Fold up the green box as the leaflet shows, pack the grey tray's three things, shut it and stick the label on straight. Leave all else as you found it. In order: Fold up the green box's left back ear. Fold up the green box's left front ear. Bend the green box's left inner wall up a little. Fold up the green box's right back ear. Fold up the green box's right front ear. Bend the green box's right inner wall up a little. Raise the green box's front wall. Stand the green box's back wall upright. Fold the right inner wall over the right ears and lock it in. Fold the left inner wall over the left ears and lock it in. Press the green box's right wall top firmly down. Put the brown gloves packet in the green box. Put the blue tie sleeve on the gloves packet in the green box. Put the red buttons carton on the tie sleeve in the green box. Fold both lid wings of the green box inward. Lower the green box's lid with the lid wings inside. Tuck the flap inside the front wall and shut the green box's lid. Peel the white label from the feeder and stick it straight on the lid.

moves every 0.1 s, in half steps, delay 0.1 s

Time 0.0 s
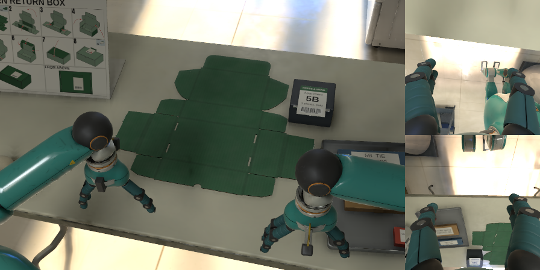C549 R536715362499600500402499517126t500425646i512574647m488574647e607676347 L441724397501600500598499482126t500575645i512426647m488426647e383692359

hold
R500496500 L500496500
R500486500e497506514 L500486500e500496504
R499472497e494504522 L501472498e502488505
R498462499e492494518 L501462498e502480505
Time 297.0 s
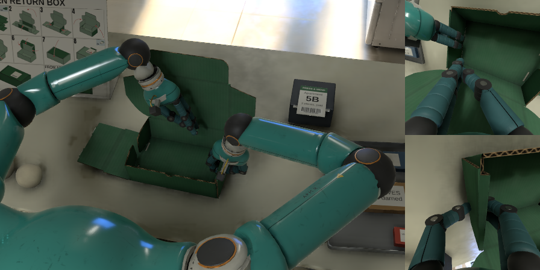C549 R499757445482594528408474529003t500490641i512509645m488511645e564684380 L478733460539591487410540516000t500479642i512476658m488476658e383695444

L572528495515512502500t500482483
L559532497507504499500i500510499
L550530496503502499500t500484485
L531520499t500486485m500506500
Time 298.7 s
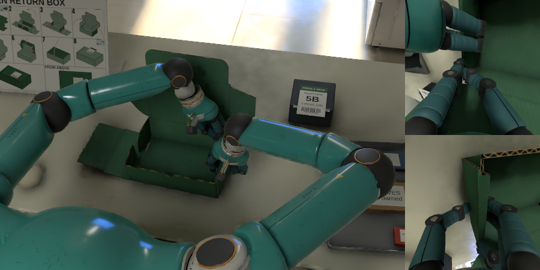C549 R499758445482594528408474529003t500490641i512509645m488511645e564684380 L497743458537593495412536529000t500481640i512477658m488477658e404697441

Li500515497m500507499
Lt500485486i500516497m500507499
L497526501
Lt500486487i500516498
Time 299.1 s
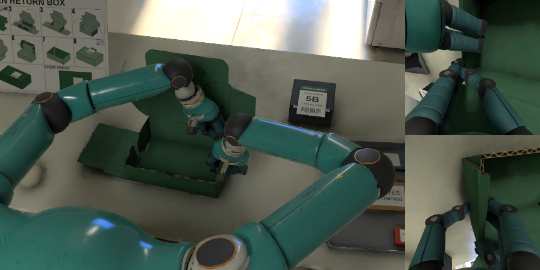C549 R499758445482594528408474529003t500490641i512509645m488511645e564684380 L497744458537593494412537529000t500480640i512476658m488475658e404697441

Lt500488488i500519497
L496518500t500486487i500521497
L495504502502500505500t500486487i500522496
L494494503501500503500i500525494
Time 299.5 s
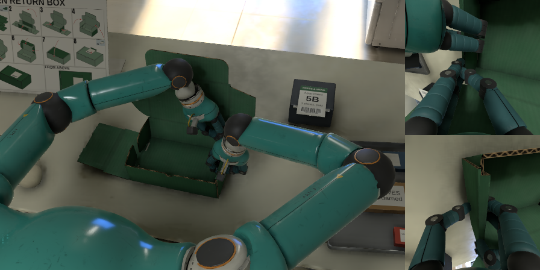C549 R499758445482594528408474529003t500490641i512509645m488511645e564684380 L497744458537593494412537529000t500481640i512477658m488476658e404697441

L492492502t500486488i500529492
Rm500480491 L492496502t500486487i500520496
L496504503t500486487i500503500
L499510502t500485486i500499501
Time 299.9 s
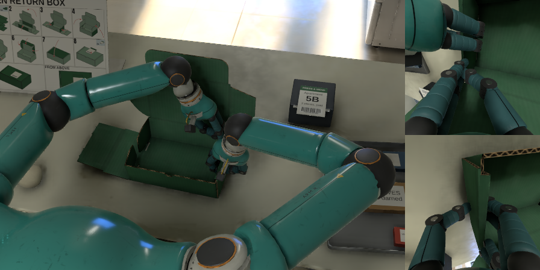C549 R499758445482594528408474529003t500490641i512509645m488511645e564684380 L496742458536593494411536529000t500482641i512485656m488477658e403696442

L501516503
L502520501t500485487i500501500
L503526499t500487489i500503500m500505499
L503528499t500486488i500504499m500505498
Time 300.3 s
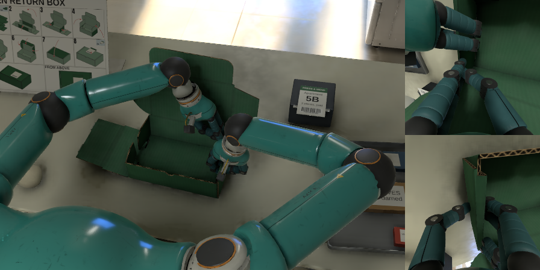C549 R499757444482594528408474529003t500490642i512509645m488511645e564684380 L495743458536593494412536529000t500482640i512480658m488477658e402697442

Li500508499
L500526500t500484486
Lt500489491i500513498m500503498
Lt500488490i500515498m500504498
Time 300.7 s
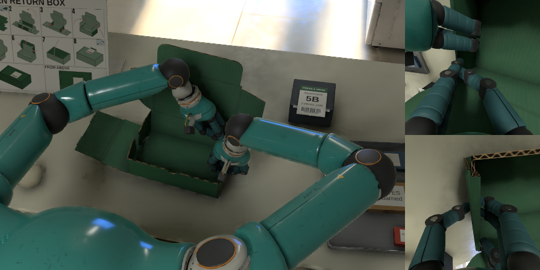C549 R500758444483594528408474529003t500490642i512509645m488510645e565684380 L495744458538592494412538529000t500479639i512474658m488478657e402698441

Lt500489491i500518497m500506498
Li500520496m500504499
Rt500521489m500482492 L500520500t500489491i500522494m500505500
L497516501i500525493
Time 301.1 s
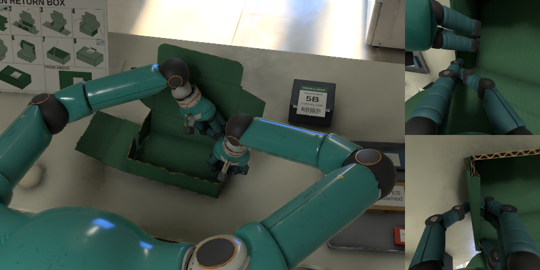C549 R500758444483594528408474529003t500490642i512509645m488510645e565684380 L495744458538592493412539529000t500478638i512475658m488478655e402698441

L497512501t500487489i500526491m500505500
L497508501t500491493i500525491
L497502501t500489491i500525491m500505500
L495496502t500490492i500513497
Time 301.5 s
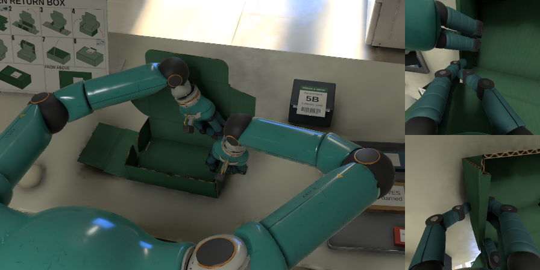C549 R499758445482594528408474529003t500491642i512510645m488511646e564684380 L495743458537593493412538529000t500477639i512481655m488476656e402698442

Rm500480490 L491482504t500491492i500503501m500505500
L480468507t500490491i500501502
L465462510501500503500t500490490i500502502
L445466513500500504500t500491492i500503500m500505499
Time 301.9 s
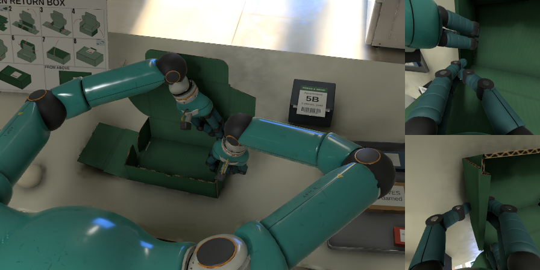C549 R499758445482594528408474529003t500491642i512510645m488511646e564684380 L492739459536593494411536529000t500477639i512481656m488476657e400695442

L430470514502500505500i500506499e441476511
L421470513502500505500t500490492i500504499
L435476509502500505500i500505498
L469490506500500504500t500487490i500506498m500506499
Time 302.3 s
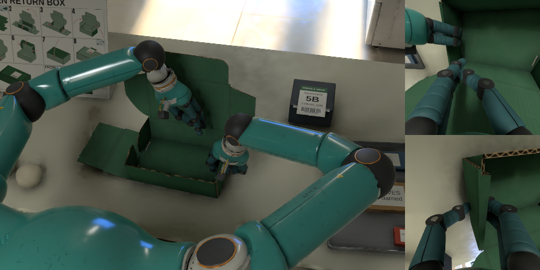C549 R499758445482594528408474529003t500491642i512510645m488511646e564684380 L478732462533594496410532529000t500477639i512480656m488476657e388691444

L495500502t500491494i500504498m500505500
Lt500491493i500504499
Lt500490493m500507499
Lt500492493m500506499
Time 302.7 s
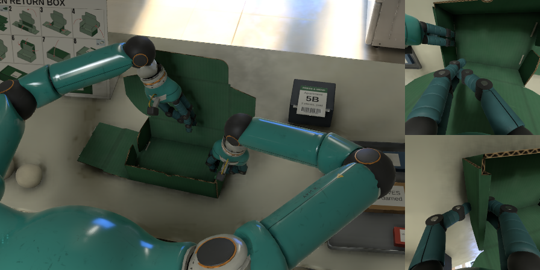C549 R499758445482594528408474529003t500491642i512510645m488511646e564684380 L474730462531595496409531529000t500475639i512479655m488475657e385690445

Lt500491492m500507499
L501502503i500505500m500507499
Lm500506499
Lm500507498
Lm500506498
Lm500506499
Lt500490492i500505499
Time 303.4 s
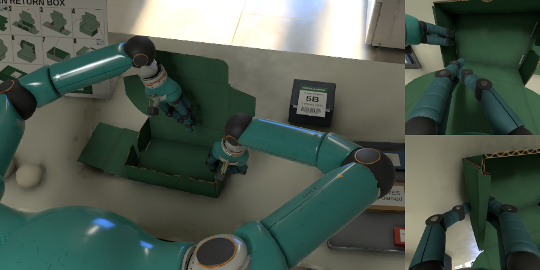C549 R499758445482594528408474529003t500491642i512510645m488511646e564684380 L474731462531595496409531529000t500475638i512478656m488476656e385690445

Lt500503502i500497500m500498501
Lt500534516i500477499m500478500
Lt500569517i500457495m500464498
Lt500597505i500445490m500453491
Lt500572494
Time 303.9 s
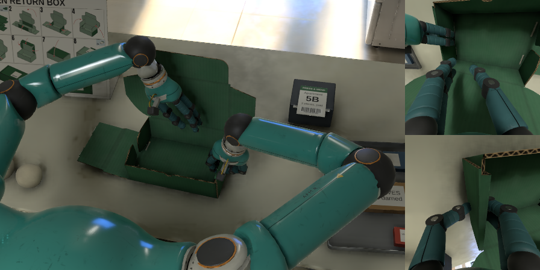C549 R499758445482594528408474529003t500491642i512510645m488511646e564684380 L474731462531595496409531529049t500518656i512452655m488452656e385690445

Li500479492m500478492
Lt500517493i500494497
Lt500507497m500496498
Rt500518491i500484493m500481491 Li500501500m500500499
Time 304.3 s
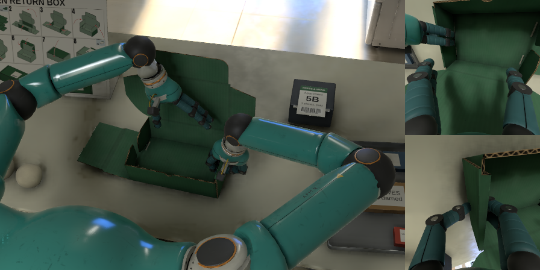C549 R499758445482594528408474529003t500491642i512510645m488511646e564684380 L474731462531595496409531529126t500575646i512423646m488424647e385690445

R499512497502500501500t500513494i500488495m500485493 Lt500501500
R500514496506496501500t500510496i500491496m500488494 Li500501500
R499514493508494502500t500508498i500492497m500489496 Li500501500
R499516493509494500500t500506498i500493497m500490496 Lt500499500m500501500
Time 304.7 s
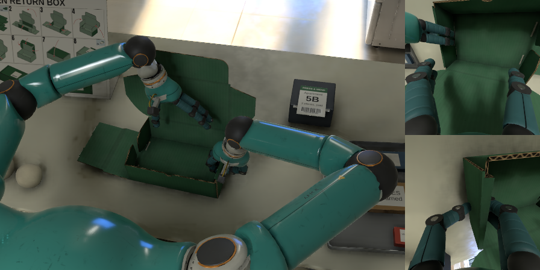C549 R499758445481593532407473526003t500491642i512511645m488512646e565684379 L474731462531595496409531529126t500577646i512425647m488425647e385690445

R498516492509496500500t500505499m500491497 Lt500499500
R499518490509496500500t500504499i500494497 Lt500499500
R499518490508494502500t500503500i500494498m500492497 Lt500499500i500501500
R500518488506494501500
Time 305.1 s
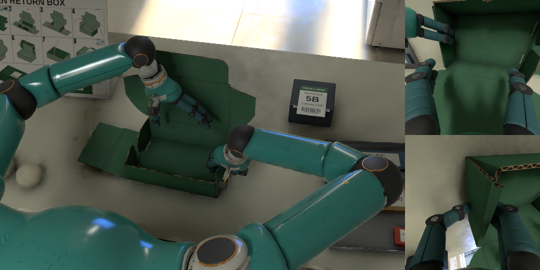C549 R499758444480590539407470520004t500491642i512512645m488512646e567685376 L474731462531595496409531529126t500576646i512425647m488426647e385690445

R499516490504496500500t500503500
Rm500493497
Rt500503499i500494498
hold
Lt500497500i500503500m500503500
L503500502t500495500i500505500m500505500
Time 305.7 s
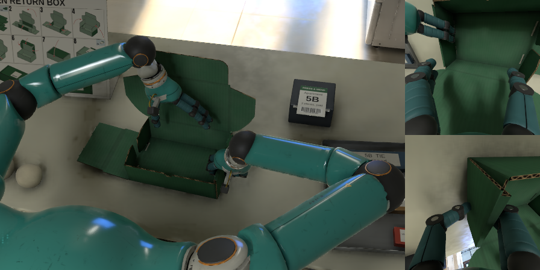C549 R499759444478588542406469517005t500490642i512512646m488512646e568686375 L474731462531595496409531529126t500575646i512427647m488426647e385690445

L506502501
L507504499t500496500i500504500m500504500
L505504498t500497500i500504500m500504500
L505502498499500502500t500497500i500504500m500504500
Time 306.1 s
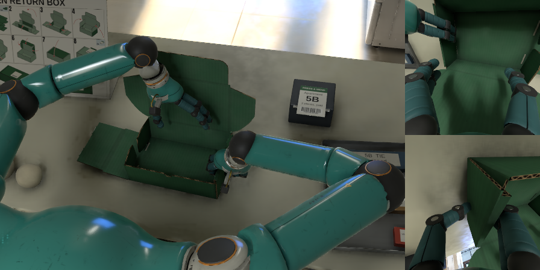C549 R499759444478588542406469517005t500490642i512512646m488512646e568686375 L475731462531595496409531529120t500569646i512433647m488432647e386690445

L507502499t500497500i500504500m500504500
L507502499t500497500i500504500m500504500
L507502499502500501500i500504500m500504500
L507502499t500497499i500504499m500504499
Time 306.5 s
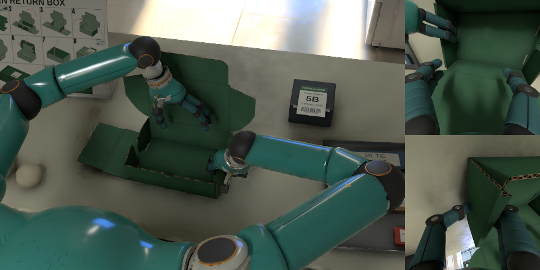C549 R499759444478588542406469517005t500490642i512512646m488512646e568686375 L476732462530595495409530529110t500565646i512438647m488437647e388690445

L507502499499500502500t500497499i500504499m500504499
L507504499t500497500i500504500m500504500
L507504499t500497500i500505500m500505500
L504504500t500496500i500506500m500506500
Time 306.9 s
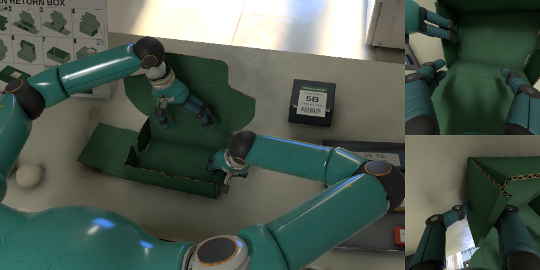C549 R499759444478588542406469517005t500490642i512512646m488512646e568686375 L478732462529596495409529529101t500562646i512443647m488443647e390690444

L504502500501500503500t500496500
L507502499t500496500i500505500m500505500
L508502498t500496500i500506500m500506500
L507504499t500496500m500506500
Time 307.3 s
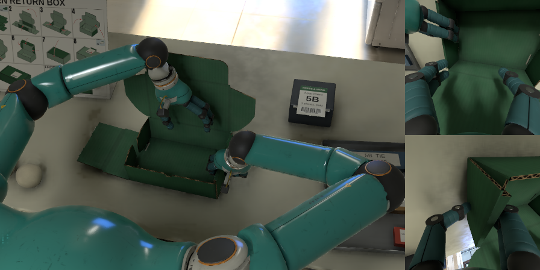C549 R499759444478588542406469517005t500490642i512512646m488512646e568686375 L479732462528596496409528529092t500557646i512449646m488448646e392690444

L506504501t500496500i500505500m500506500
L506502501t500496500i500505500m500506500
L507502499499500502500t500496500i500505500m500506500
L507502499t500495500i500505500m500505500
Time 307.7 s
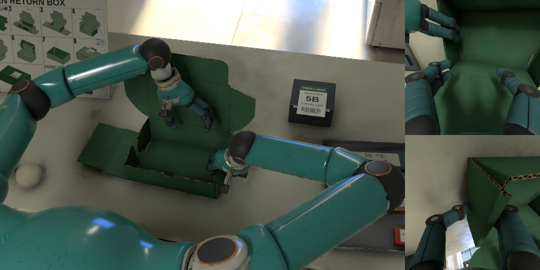C549 R499759444478588542406469517005t500490642i512512646m488512646e568686375 L480733462528596496409528529080t500553646i512455646m488455646e393690444

L505502498t500495500i500505500m500505500
L505502498502500501500t500495500i500505500m500505500
L507504499t500496500i500505500m500505500
L507502499499500502500t500496500i500505500m500505500
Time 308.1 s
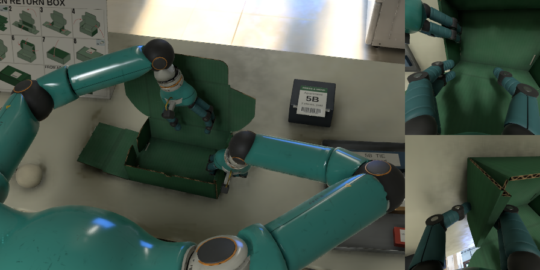C549 R499759444479588542406469517005t500490642i512512646m488512646e568686375 L482734461527596496408527530069t500547645i512460646m488461646e395690444

L507502499499500502500t500496500i500505500m500505500
L510502499t500495500i500505500m500505500
L514504499t500495500i500505500m500505500
L517504498t500495500i500505500m500505500
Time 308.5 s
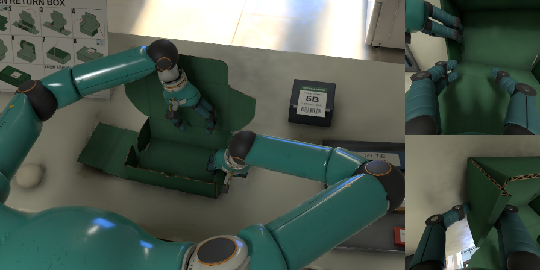C549 R499759444478588542406469517005t500490642i512512646m488512646e568686375 L484734461526596495408526529059t500542645i512466646m488466646e397690444

L520504497501500503500t500495500i500505500m500505500
L520504497t500495500i500505500m500505500
L520504497t500495500i500505500m500505500
L520504497t500495500i500505500m500505500
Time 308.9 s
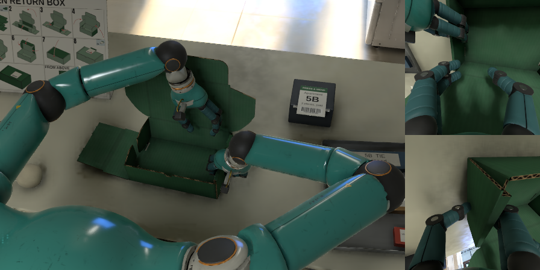C549 R499759444478588542406469517005t500490642i512512646m488512646e568686375 L488735461525597496408525529048t500536646i512471646m488472646e402690443

L519504499t500495500i500505500m500505500
L520504497t500495500i500505500m500505500
L520504497501500503500t500495500i500505500m500505500
L520504497t500495500i500505500m500505500
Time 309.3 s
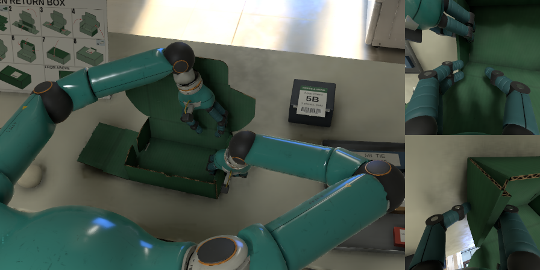C549 R499759444478588542406469517005t500490642i512512646m488512646e568686375 L492736460524597496408525529036t500531646i512477646m488478646e406690442

L520504497t500495500i500505500m500505500
L520504497t500495500i500505500m500505500
L520504497t500495500i500505500m500505500
L519504499502500501500t500495500i500505500m500505500
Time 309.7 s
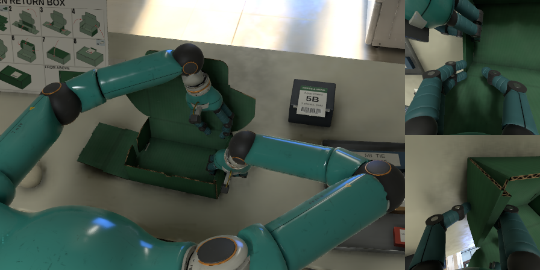C549 R499759444478588542406469517005t500490642i512512646m488512646e568686375 L496736459523597496407524530025t500525646i512483646m488483646e411689440

L520504497t500495500i500505500m500505500
L517506498t500495500i500505500m500505500
L514508499t500495500i500505500m500505500
L512510500t500495500i500505500m500505500
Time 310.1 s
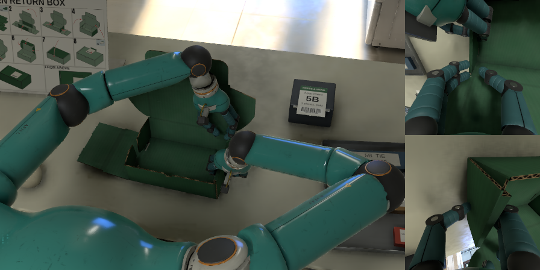C549 R499759444478588542406469517005t500490642i512512646m488512646e568686375 L500738459523597497407523530013t500519646i512488647m488489647e416689438

L511510497t500495500i500505500m500505500
L508512498t500495500i500505500m500505500
L505512498t500495500i500505500
L503508499t500495500i500503500
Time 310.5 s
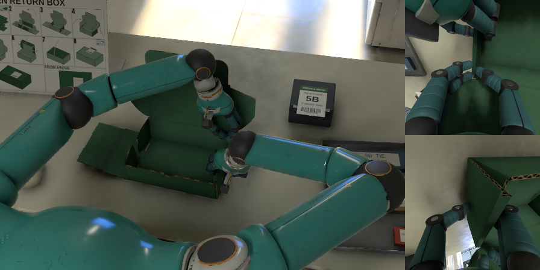C549 R499759444478588542406469517005t500490642i512512646m488512646e568686375 L502740458523597497407523530002t500513646i512494647m488494647e418690437

Lt500495500
Rm500494498 Lt500495500
Lt500497499i500503499m500503499
Lt500489494i500509496m500509496
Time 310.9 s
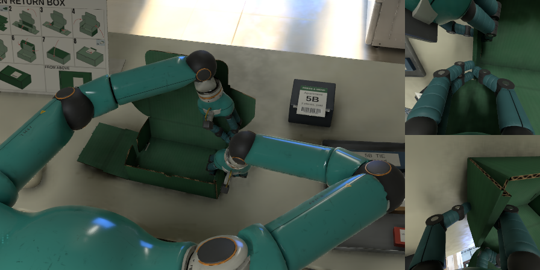C549 R499759443478588542406469517005t500490642i512512646m488512646e568686375 L503740458523597497407523530000t500508646i512496647m488496647e418691437

Lt500479488i500517491m500517491
L494494503t500475484i500520488m500520488
L477482508497498501500t500483490i500514493m500514493e478488511
L461474508492490498500t500490495i500508496m500508496e457486519
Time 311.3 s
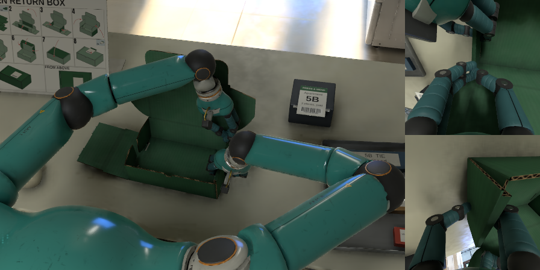C549 R499759443478588542406469517005t500490642i512512646m488512646e568686375 L501739459523597496407523530000t500503643i512500645m488500645e418690437

L452474508483474493500t500498498i500503499m500503499
L447478505474462490500t500503501i500498501m500498501
L443480503467456489500t500503500
L442482502466454488500
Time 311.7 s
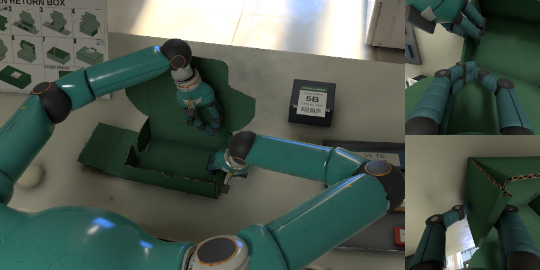C549 R499759443478588542406469517005t500490642i512512646m488512646e568686375 L491734459530595488405531505000t500506644i512498646m488498646e405690442

L442482502466452488500
L453486501474462490500
L477492501487482495500
hold
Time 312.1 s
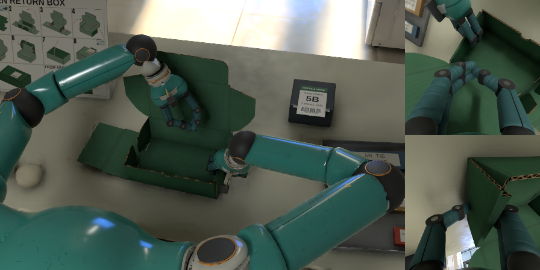C549 R499759443479588542406469517005t500490642i512512646m488512646e568686374 L480730460543588480412536469000t500507644i512498646m488498646e388695444

hold
Lt500499500
L500502500500500500500t500495500i500499502m500499502
Lt500480499i500498504m500498505
Lt500466493i500496507m500496507
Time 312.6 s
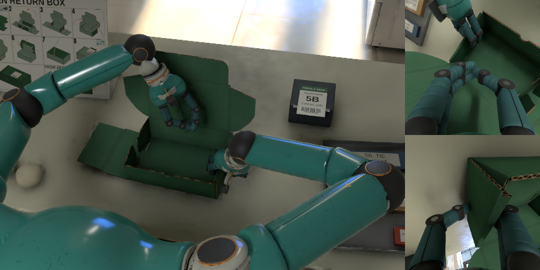C549 R499759443478588542406469517005t500490642i512512646m488512646e568686375 L480730459544588480412536469000t500506644i512497646m488497646e387696444

Lt500458485i500490508m500490508
Lt500465484i500499504m500499503
Lt500474484i500503501m500503501
Lt500479484i500505500m500505500
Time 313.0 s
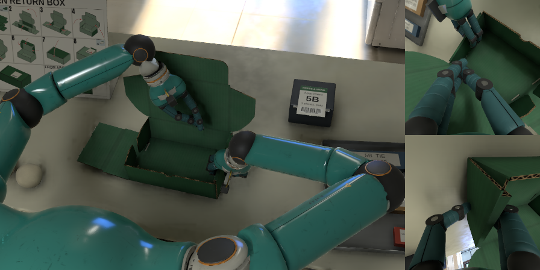C549 R499759443478588542406469517005t500490642i512512646m488512646e568686375 L480730459544588480412536468000t500481644i512480657m488480657e387696444

Lt500481485i500504500m500505500
L500500500498498499500t500483486m500506500
L498498499485478494500m500505500
L497498498470458488500m500504500
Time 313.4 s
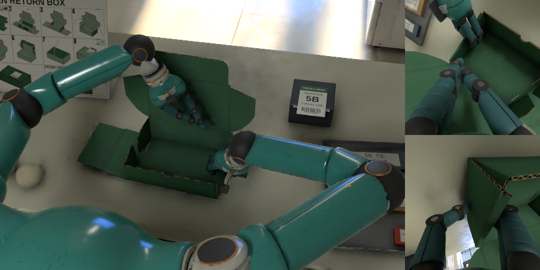C549 R499759443478588542406469517005t500490642i512512646m488512646e568686375 L480730459545587479414537465000t500479643i512476658m488476658e387696444

L497498498464448487500t500484486i500508499m500506499
L496498495462446486500m500507499e449528492
L497498494460440482500t500483484m500505500
L496498495456436480500i500506500m500505500
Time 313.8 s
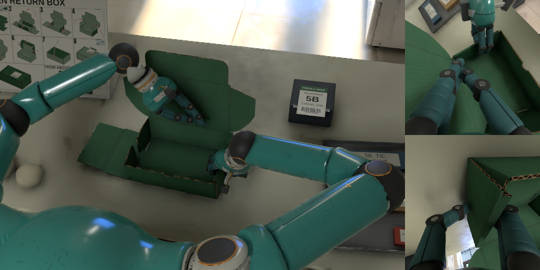C549 R499759443478588542406469517005t500490642i512512646m488512646e568686375 L479729458563575479440529426000t500479643i512477658m488476658e377702442

L498500495456440480500t500484485
L504504493460446477500t500485486m500508499
L510506494467458477500t500483484m500510499
L514510496474470476500t500483484m500511499
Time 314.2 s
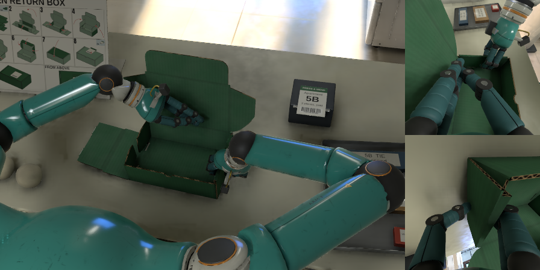C549 R499759443478588542406469517005t500490642i512512646m488512646e568686375 L480729457581558489481508402000t500479642i512476658m488476658e365711438

L524518495483484472500t500483483
L532526495493494468500t500485485
L540530498496498466500t500486486
L542532498498498467500t500486485m500508499
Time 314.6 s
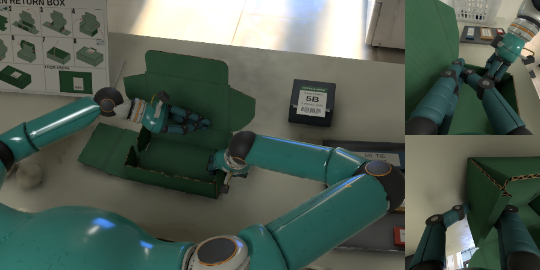C549 R499759443478588542406469517005t500490642i512512646m488512646e568686375 L486733456592537493492500400000t500480641i512477658m488477658e364723432

L543526497498498476500
L542518494499500486500
L541514493500500491500t500485484
L537514496499500493500t500485485e532514493
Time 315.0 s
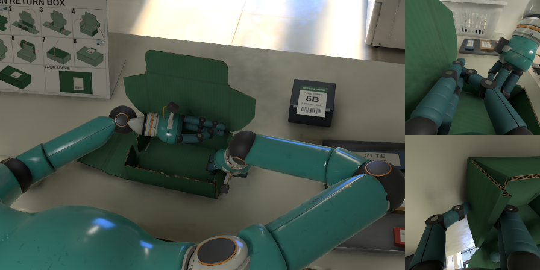C549 R499759443478588542406469517005t500490642i512512646m488512646e568686375 L496737455597522493493500400000t500482641i512478658m488479658e372735426

L523510497
L508502498t500481482i500505500
Lt500483484
Li500506499
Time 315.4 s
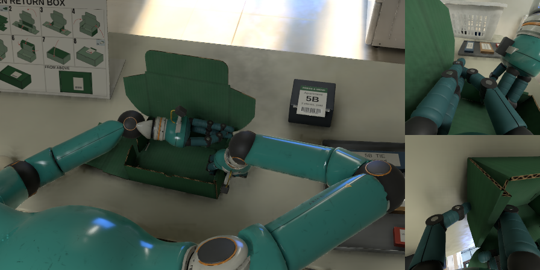C549 R499759443478588542406469517005t500490642i512512646m488512646e568686375 L500739455598519493493500400000t500482641i512478658m488480658e377737425

L500502500i500507499
L499510502
L499518502
L500518500
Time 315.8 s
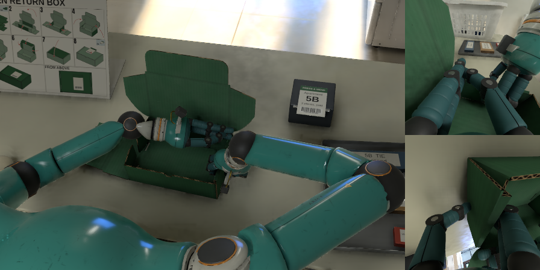C549 R499759443478588542406469517005t500490642i512512646m488512646e568686375 L500740455598520493493500400000t500483641i512479658m488480657e377737425

L500514500
L502512501t500483485
L500514500
L500514500m500505499
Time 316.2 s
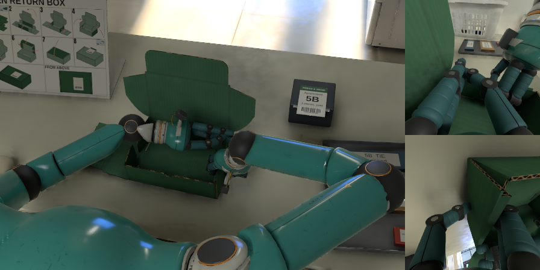C549 R499759443479588542406469517005t500490642i512512646m488512646e568686375 L500742455598519493493501400000t500483641i512479657m488481657e377739423

L500514500t500480482m500506499
L500514500497500501500t500482484m500507499
Lt500483484m500508498
Lt500482483m500509498
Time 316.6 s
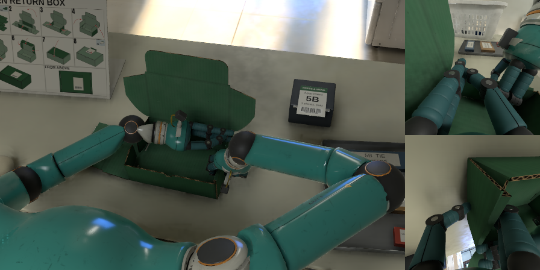C549 R499759443479588542406469517005t500490642i512512646m488512646e568686375 L500742455598518493493501400000t500483641i512479657m488481657e377740423

Lt500481482m500510498
L500512500498500503500t500483485
L498506499t500483484m500511498
L498500499t500481483m500512498
L497498501t500483485m500510498
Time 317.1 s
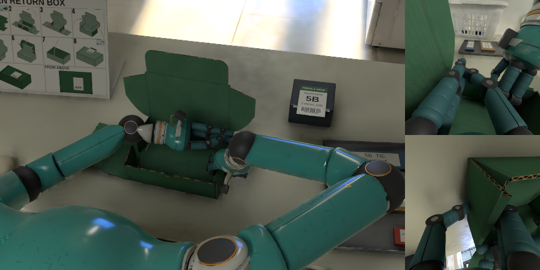C549 R499759443478588542406469517005t500490642i512512646m488512646e568686375 L500742455598518493493501400000t500484641i512480657m488482657e377739423

L497498501m500506499
L497502501m500504500
L497506501
L497510501m500504500
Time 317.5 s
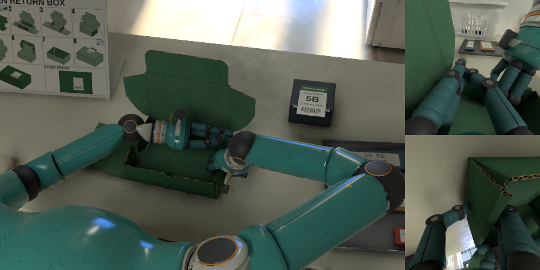C549 R499759443478588542406469517005t500490642i512512646m488512646e568686375 L499742455598519493493500400000t500483641i512480657m488482657e377739423

L499516502
L499520502t500482483
L497522501m500506499
L497524501t500482484m500507499
